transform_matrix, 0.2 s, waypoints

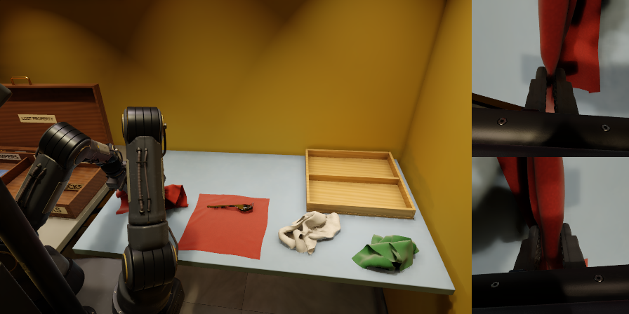R 489 -27 866, 29 -1 -96, 96 0 29, 20. L 491 110 865, 29 0 -96, -96 1 -29, 8. Base. Camera -357 -533 1634, 81 18 -56, 17 -98 -7
right matrix: 0.005 0.957 0.290 0.489 1.000 -0.003 -0.006 -0.027 -0.005 0.290 -0.957 0.866; gripper: 0.020
left matrix: -0.005 -0.958 0.288 0.491 -1.000 0.006 0.001 0.110 -0.002 -0.287 -0.958 0.865; gripper: 0.008
base: 0.000 0.000 0.000

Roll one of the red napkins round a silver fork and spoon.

right matrix: 0.000 0.939 0.345 0.507 1.000 0.000 0.001 -0.027 0.001 0.345 -0.939 0.850; gripper: 0.019
left matrix: 0.001 -0.938 0.347 0.509 -1.000 0.000 0.001 0.110 -0.001 -0.347 -0.938 0.849; gripper: 0.005
